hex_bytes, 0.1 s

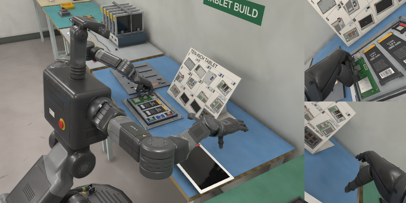R 332 773 922, 37 91 20, 72 -42 55, 96, tips 15 -12 123, 21 106 124, 4 106 125, -13 107 122, -28 104 102. L -34 854 1361, 0 100 -1, -88 0 -47, 3, tips 17 -33 107, 19 -59 108, 7 -43 74, -10 -40 66, -22 -39 59. Base. Camera 878, 0 55 84, 100 -1 0

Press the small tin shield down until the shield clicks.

8008008008008008000008008008008008008008008008008008008008008008008057FF816800800800FFF8007F08017FA815801800800800800800800800800800800800800
